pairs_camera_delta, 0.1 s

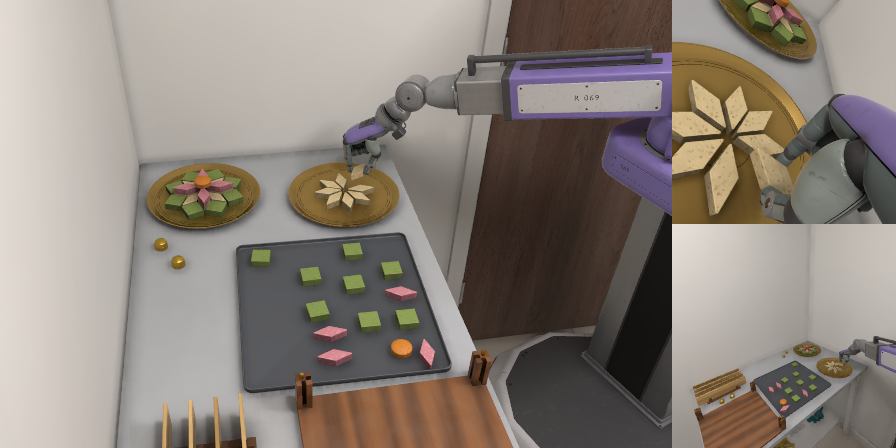R 52 -130 1608, -2 79 61, -98 -15 16, 4, tips 15 29 121, 16 64 122, 7 32 71, -8 28 65, -17 31 57. Camera 1753, 2 -79 -61

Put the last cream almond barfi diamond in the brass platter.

position x=-1 y=+7 z=+5 grip=-4 thumb thumb_x=+0 thumb_y=+6 thumb_z=-2 index index_x=+0 index_y=-6 index_z=-2 middle middle_x=+0 middle_y=+0 middle_z=+0 ring ring_x=+0 ring_y=+0 ring_z=-1 little little_x=+0 little_y=+0 little_z=+1
